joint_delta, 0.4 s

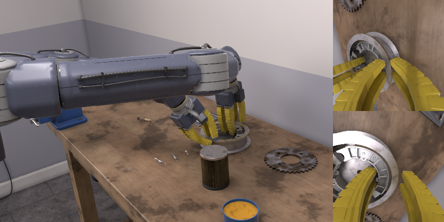R joints 84 40 -98 67 -117 79 -82, 756 -368 39, 19 1 -98, 98 -2 19, 50. L joints 77 -21 -98 57 -143 71 -40, 627 -349 43, 44 -29 -85, -83 24 -51, 9. Camera -330 -960 616, 72 58 -38, 59 -80 -10

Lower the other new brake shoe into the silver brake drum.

R493501500504494489510512 L498500499503499501504492
